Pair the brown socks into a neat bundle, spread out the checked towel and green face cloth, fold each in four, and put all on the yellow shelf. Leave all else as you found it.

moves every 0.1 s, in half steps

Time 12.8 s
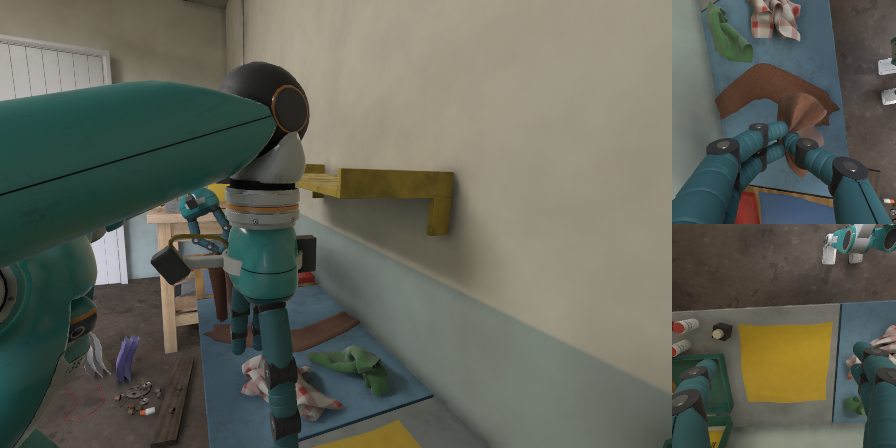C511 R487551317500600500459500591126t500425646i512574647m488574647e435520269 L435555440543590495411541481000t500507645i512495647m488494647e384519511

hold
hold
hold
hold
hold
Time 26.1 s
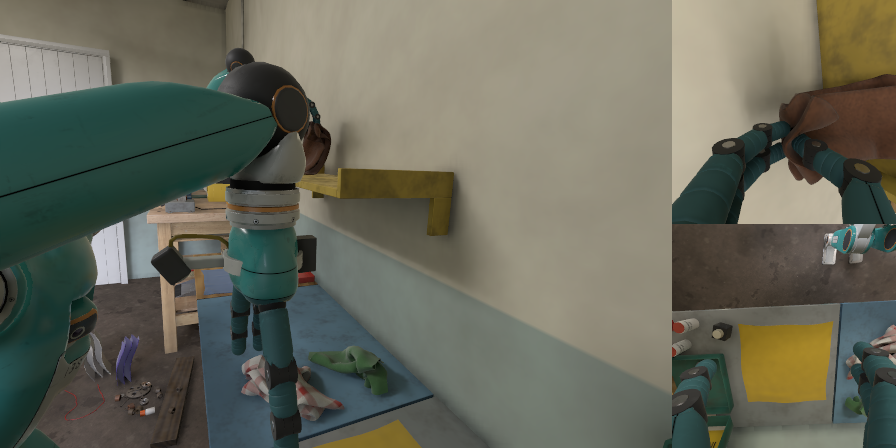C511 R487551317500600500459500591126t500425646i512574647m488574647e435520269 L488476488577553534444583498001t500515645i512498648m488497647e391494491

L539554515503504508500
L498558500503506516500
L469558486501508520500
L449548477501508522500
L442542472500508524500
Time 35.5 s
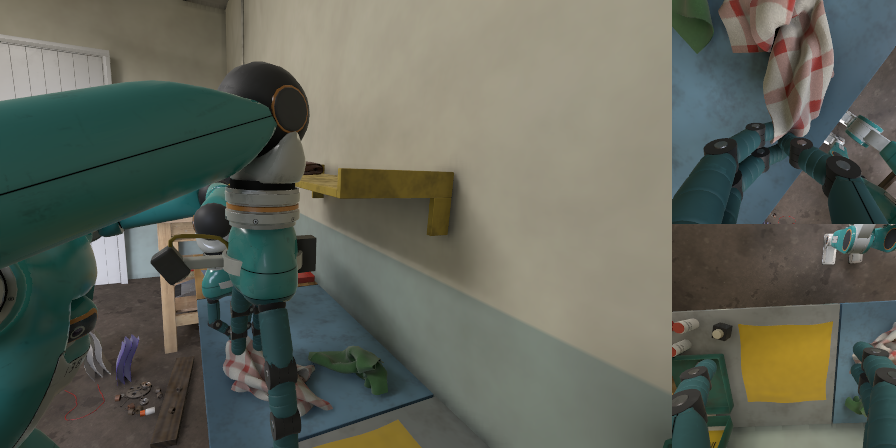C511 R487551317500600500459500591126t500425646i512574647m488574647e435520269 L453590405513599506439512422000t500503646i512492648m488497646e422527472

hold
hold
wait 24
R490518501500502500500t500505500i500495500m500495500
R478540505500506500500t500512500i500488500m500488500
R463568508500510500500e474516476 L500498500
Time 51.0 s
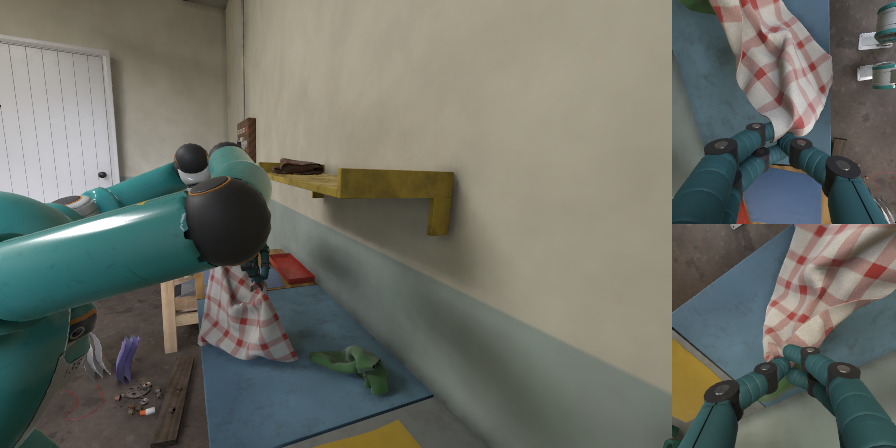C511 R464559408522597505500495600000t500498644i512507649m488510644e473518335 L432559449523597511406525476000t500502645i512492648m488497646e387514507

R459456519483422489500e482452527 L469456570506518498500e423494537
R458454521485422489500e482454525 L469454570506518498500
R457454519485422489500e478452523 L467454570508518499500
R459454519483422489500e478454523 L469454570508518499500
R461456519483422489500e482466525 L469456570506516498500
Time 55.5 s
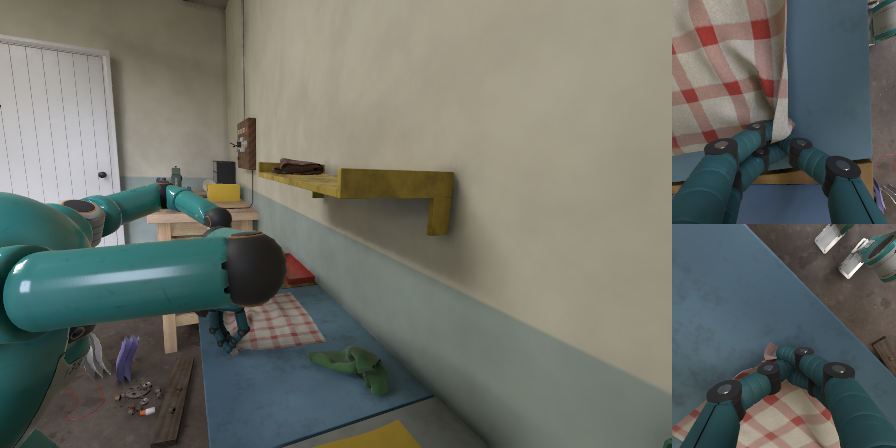C511 R448604417508600504407507536000t500501643i512501647m488510644e476536348 L425604482508600504402508485000t500502645i512492648m488497646e360534522

hold
Rm500498500
hold
Rt500504498i500493496m500501500 Lt500490495i500510495m500505497
R500498500t500489502i500508500m500509502 L500498500t500506499i500497498m500491500
R500496500t500475503i500519500m500519502 L500496500t500519500i500481499m500478501
R500494500t500470503i500525500m500521502 L500494500t500530500i500477499m500474501
R500490500t500473502i500524500m500515501 L500490500t500528501i500477500m500478501
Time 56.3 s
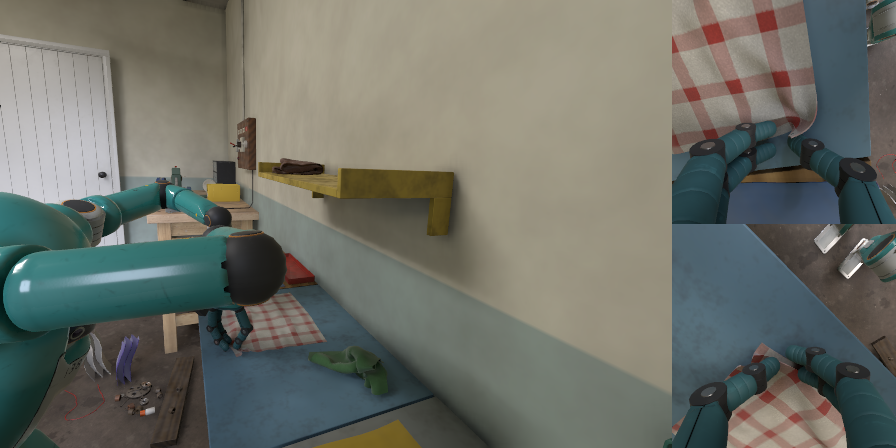C511 R448603417508600504407507536020t500482645i512514647m488524646e476535348 L425603482508600504402508484020t500517645i512480647m488481647e360534522

R500482500i500518500 L500482500t500516500i500488500
R506476502498494500500 L506476500500498502500
R516472507498484502500 L514472501498494502500
R531476514498470504500 L528476504498490502500
R543488519496458504500 L538488505498486504500
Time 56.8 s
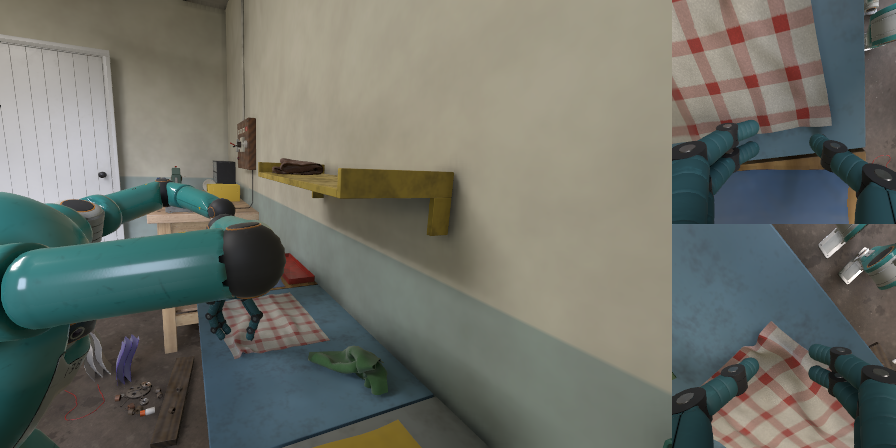C511 R452597418507600504403506525047t500467645i512532646m488531646e476533348 L428597482507600503402507480048t500533645i512468647m488468647e362532521

R549498521496450504500 L544496505498484506500
R550500525496446504500 L548498505496482506500
R550498525496446504500e497500514 L546500507496482506500
R551498523496446504500 L544500507498482504500
R545500521496452502500 L538500505498484504500
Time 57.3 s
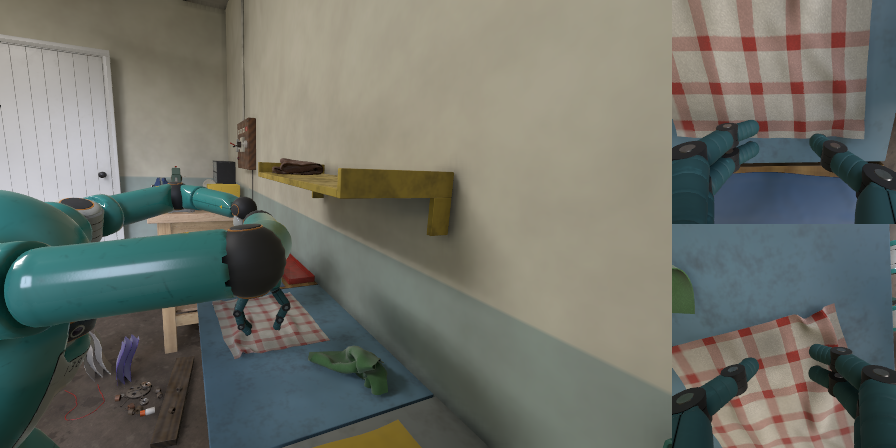C511 R465596425501600502403502477047t500467645i512532646m488531646e475534350 L440596484501600501407501464048t500533645i512468647m488468647e374534519

R531502514496466502500 L530502504498490504500
R517498509500478500500 L518498503500494500500
R508498505 L506498500
hold
R500500500 L500500500500500500500
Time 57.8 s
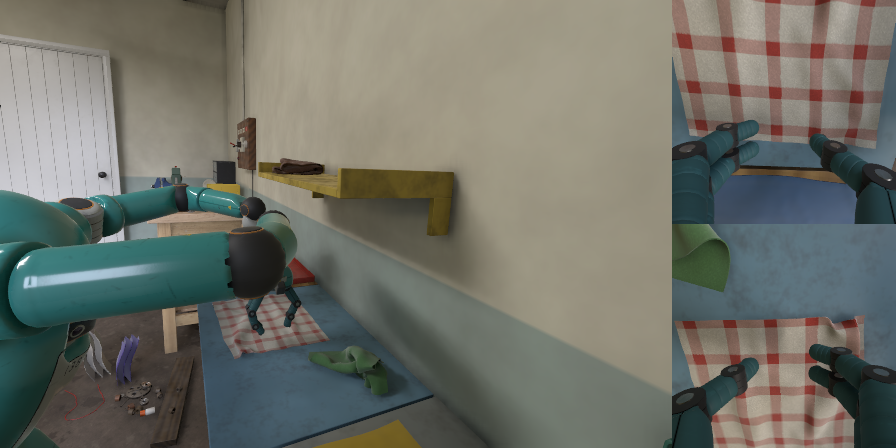C511 R470596427500600501408501460047t500467645i512532646m488531646e475535352 L444596484500600500409500460048t500533645i512468647m488468647e377535517

hold
R508510499t500505500i500495500m500496500 L504510500500498500500t500495500i500505500m500505500
R522526497498496500500 L510528501500496500500
R528536496498494500500t500505500m500496500 L512540503500496500500t500495500i500505500m500505500
R522536497500496500500t500505500i500495500m500496500 L510540503500496500500t500495500i500505500m500505500
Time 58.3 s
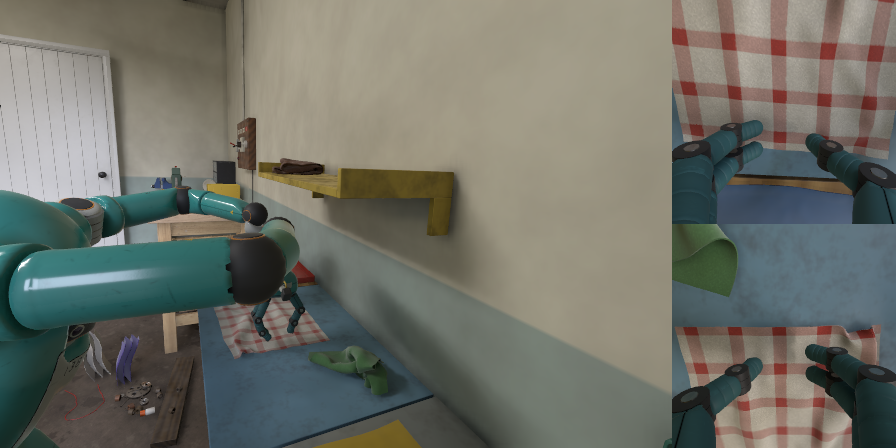C511 R473601426501600500409500458039t500471645i512528646m488528646e475538352 L445601484500600500409500458039t500529645i512473647m488472647e379538517

R512528499t500505500i500495500m500496500 L506528500t500495500i500505500m500505500
R504516498t500505500i500495500m500496500 L502516500t500495500i500505500m500505500
R500506500t500505500i500495500m500496500 L500508500t500495500i500505500m500505500
R500506500t500505500i500501500m500496500 Lt500495500i500505500m500505500
Rt500505500m500496500 Lt500495500i500505500
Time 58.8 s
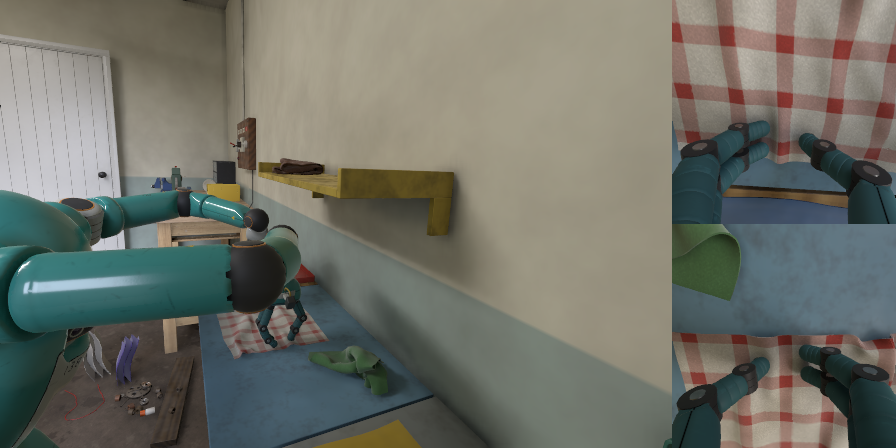C511 R475604426501600500410501457027t500478645i512522646m488523646e475540352 L446604485500600500410500456026t500522645i512479647m488479646e380539517

Rt500505500m500496500 Lt500495500i500505500m500504500
Rt500505500m500496501 Lt500495500i500505500m500504500
R500506500t500505500m500496501 Lt500496500i500505500m500504500
Rt500505500m500496501 Lt500496500i500505500m500504500
Rt500505500m500495500 Lt500496500i500505500m500504500
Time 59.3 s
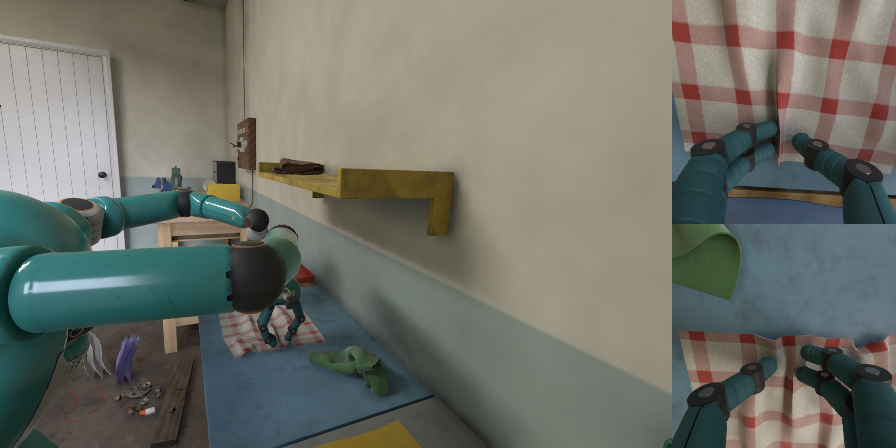C511 R475604426501600500410501457018t500485645i512524646m488518646e475540352 L446604485500600500410500456014t500516645i512486646m488484646e380539517

Rt500505500m500495500 Lt500496500i500505500
Rt500505500m500495500 Lt500496500i500505500m500503500
Rt500505500m500496500 Lt500496500i500504500m500503500
Rt500505500m500496500 Lt500496500i500505500m500503500
Rt500505500m500496500 Lt500496501i500505500m500503501
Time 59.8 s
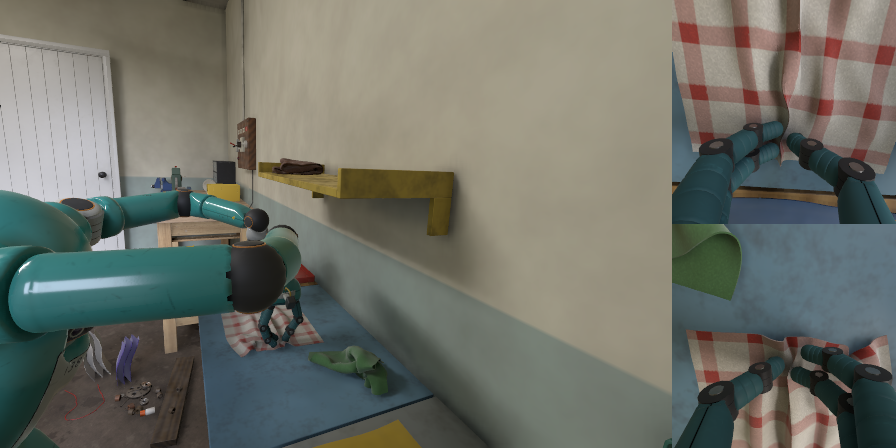C511 R475604426501600500410501457009t500493645i512524646m488513646e475540352 L446604485500600500410500456004t500511645i512491647m488488646e380539517

Rt500504500m500496500 Lt500496500i500505500m500503501
R500502500t500505500m500495500 L498504500t500495500i500501500m500504501
R500494500m500495500 L498496500t500500499m500505500
R500482500m500495500 L498482502m500506500
R500468500m500494500 L500464500t500502500m500506500
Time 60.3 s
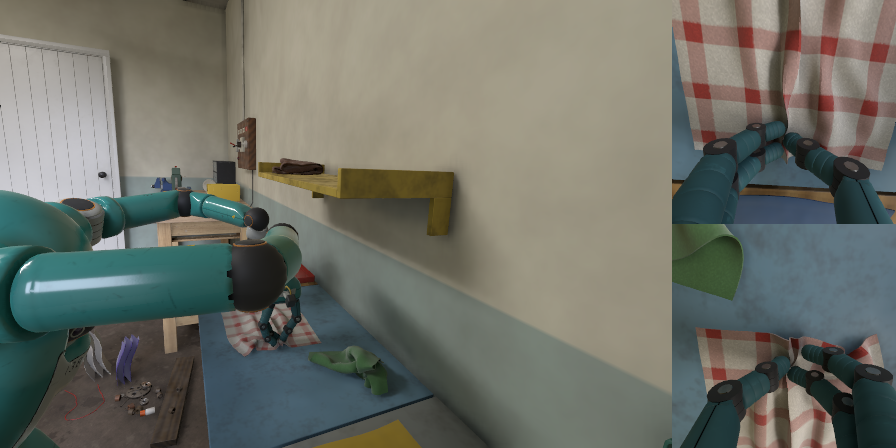C511 R475602426501600500410501457003t500497646i512525646m488510647e475539352 L446603485500600500410500456000t500509645i512493647m488494647e379539517

R500464498m500493499 L500460500m500506499
R500472500m500492499 L500470500t500497499i500503499m500502499
R500484500m500494498 L500484500t500491496i500507497m500505496
R500492500t500507497i500497500m500493497 L500494500t500487494i500511495m500509495
R500498500t500512494i500493498m500489494 Lt500487494m500510495
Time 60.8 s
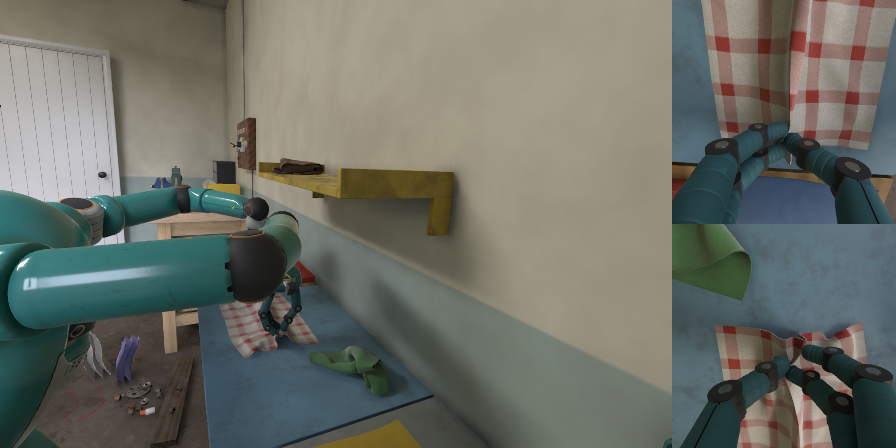C511 R475596426501600500410501457002t500497646i512524646m488508648e475536352 L446596485500600500410500456000t500508645i512496646m488496646e379536517

Rt500515492i500490497m500487493
Ri500492498m500486494 L500500500
Rm500486494
Rt500505497
Ri500498500
Rm500491496
hold
R498500500t500501499i500499500m500495497
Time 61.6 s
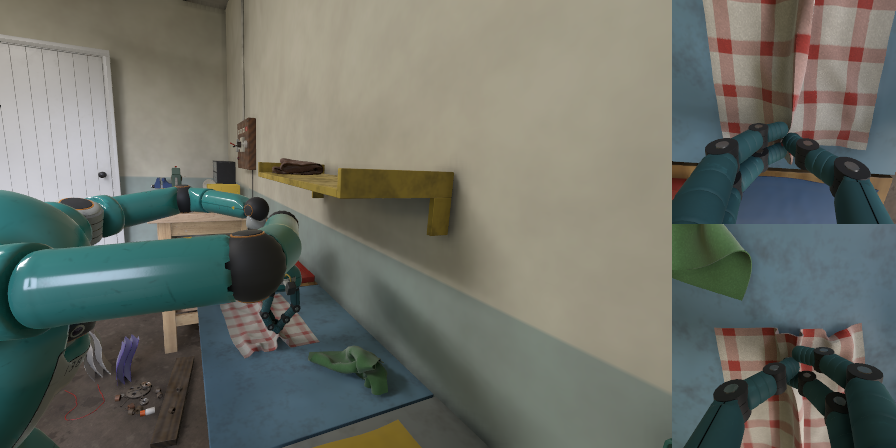C511 R475596426501600500410501457000t500506642i512516644m488502646e475536352 L446596485500600500410500456000t500508645i512496646m488496646e379536517

R494496498t500486502i500505501m500508500
R494496498t500471504i500510502m500521501e500490498
R496496500t500473503i500511502m500520501 Le500494500
Rt500476504m500520502
R498498500t500487501m500511501
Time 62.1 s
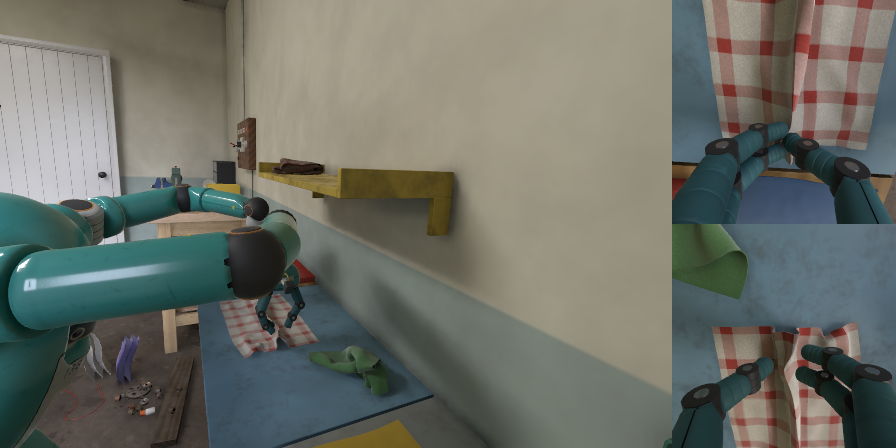C511 R474595426501600500410501457027t500479645i512525646m488520646e475535352 L446596485500600500410500456000t500508645i512496646m488496646e379535517

Rm500507500
R500504500t500496500m500504500
R500516500
R498530498
R498538498
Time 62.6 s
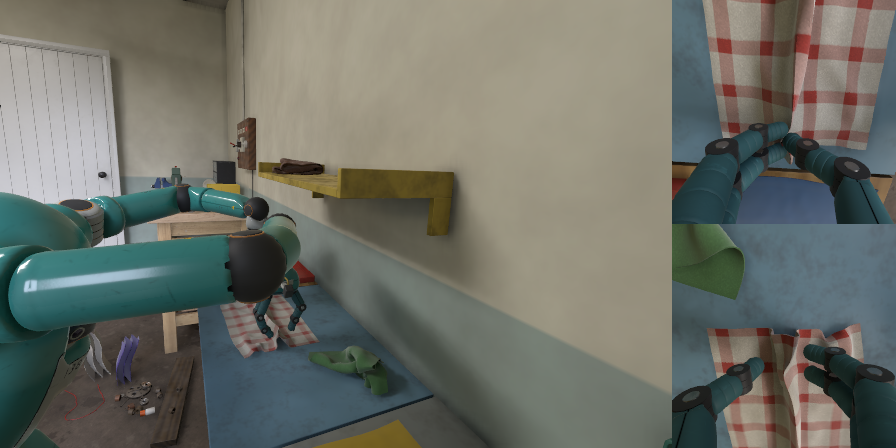C511 R474599426501600500410500457037t500472646i512527646m488527647e475537351 L446596485500600500410500456000t500508645i512496646m488496646e379535517

R500536500
R500526500
R500516500
R500510500
R500508500
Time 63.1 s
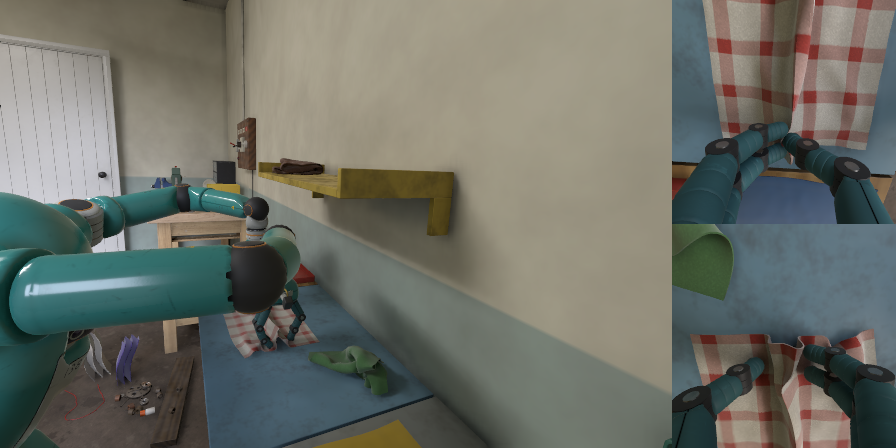C511 R473604425500600500410500457037t500472646i512526646m488527646e476540352 L446596484500600500410500456000t500508645i512496646m488496646e379535517

hold
Ri500501501
Rt500501500
R500506500t500505500i500496501m500496501
R500504500
Rt500505500i500496500m500496500
R502504500t500505500i500495500m500495500
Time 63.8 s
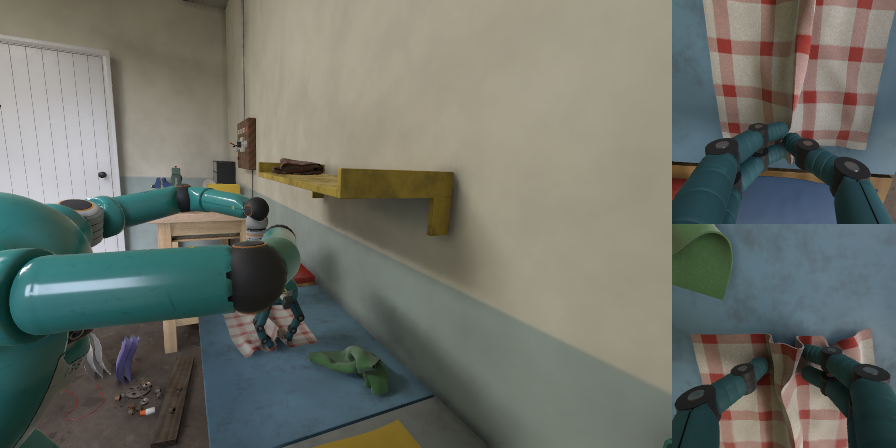C511 R473604426500600500410500457030t500477645i512523647m488524647e476540352 L446596485500600500410500456000t500508645i512496646m488496646e379535517

Rt500505500i500495500m500495500
Rt500505500m500495500
Rt500505500i500495500m500495500
Rt500505500i500495500m500495500
Rt500505500m500495500
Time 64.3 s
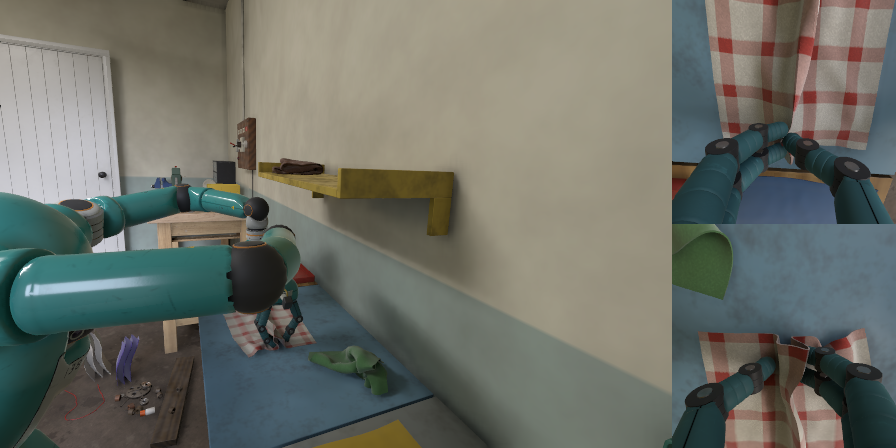C511 R473604426500600500410500457016t500484645i512517646m488517646e476540352 L446596485500600500410500456000t500508645i512496646m488496646e379535517

Rt500505500i500496500m500496500
Rt500505500i500496500m500496500
Rt500505500i500496500m500496500
Rt500505500i500496500m500496500
Rt500505500i500496500m500496500
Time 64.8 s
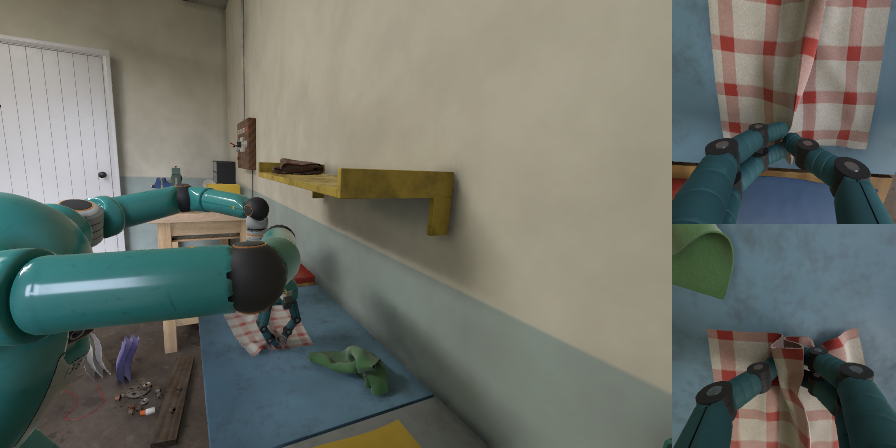C511 R473604426501600500410501457003t500491645i512511646m488511646e476540352 L446596485500600500410500456000t500508645i512496646m488496646e379535517

Rt500505500i500496500m500496500
Rt500505500i500496500m500496500
R502498500t500505500i500496500m500495500
R502492500t500501500i500495500m500495500
R502480500t500500499m500494499
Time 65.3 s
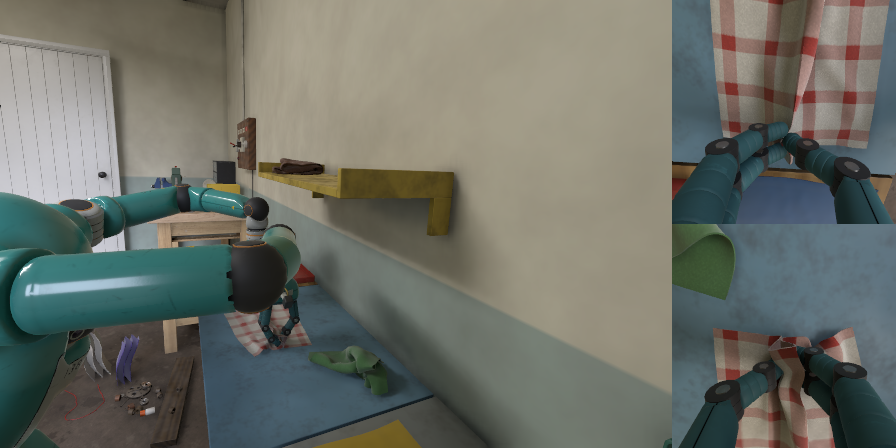C511 R474603426501600500410501457000t500494647i512509647m488508648e476539352 L446596485500600500410500456000t500508645i512496646m488496646e379535517

R504466500i500493499m500493499
R504466502i500493499m500493499
R502474502t500505498i500497499m500497499e498480502
R502484502t500512495i500494496m500493496
Rt500517493i500490495m500490495
